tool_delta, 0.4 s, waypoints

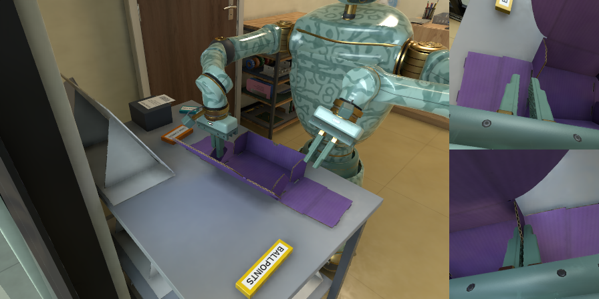R -17 477 705, 4 100 4, -75 0 66, 2. L 214 417 579, -49 83 -28, -70 -18 69, 15. Base. Camera 534, 0 55 83, 100 0 0

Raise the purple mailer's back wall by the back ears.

R487501505500530500498 L498433494467468487492 B500500500
